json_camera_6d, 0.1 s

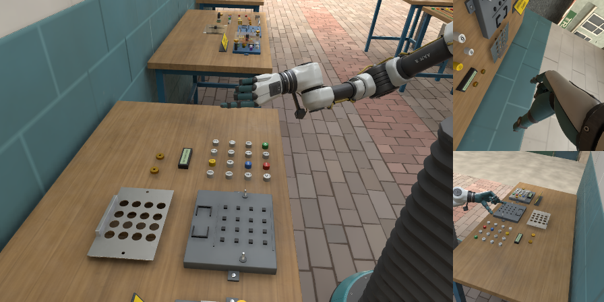R 14 -145 893, -93 1 37, -33 43 -84, 72, tips 15 -12 123, 15 106 124, 7 44 75, -10 40 66, -22 39 60. Base. Camera 608, 2 -82 -58
{"arm": {"position": [0.014, -0.145, 0.893], "rotation": [0.174, 0.901, 0.398, -0.331, 0.434, -0.838], "gripper": 0.072, "thumb": [0.015, -0.012, 0.123], "index": [0.015, 0.106, 0.124], "middle": [0.007, 0.044, 0.075], "ring": [-0.010, 0.040, 0.066], "little": [-0.022, 0.039, 0.060]}, "base": [0.000, 0.000, 0.000]}

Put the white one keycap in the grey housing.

{"arm": {"position": [0.018, -0.117, 0.952], "rotation": [0.376, 0.916, 0.137, -0.508, 0.328, -0.797], "gripper": 0.072, "thumb": [0.015, -0.012, 0.123], "index": [0.016, 0.106, 0.124], "middle": [0.006, 0.044, 0.075], "ring": [-0.010, 0.040, 0.067], "little": [-0.021, 0.039, 0.059]}, "base": [0.000, 0.000, 0.000]}
